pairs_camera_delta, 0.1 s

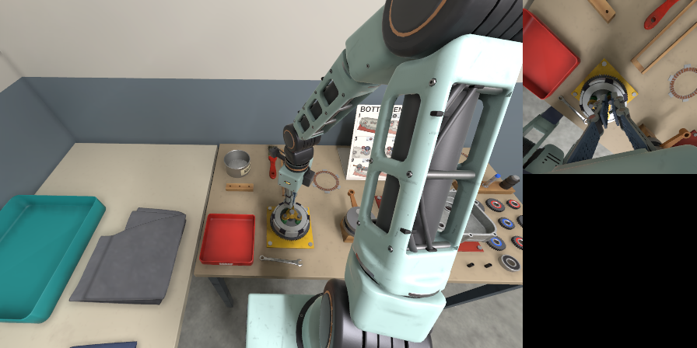R 93 88 740, 0 63 77, 51 -66 54, 9. Base. Camera 753, 0 -63 -77

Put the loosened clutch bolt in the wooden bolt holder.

position x=+0 y=-3 z=-3 rotation rx=+0.0 ry=+0.2 rz=+0.2 grip=-9 | base forward=+0 left=+0 turn_left=+0.0
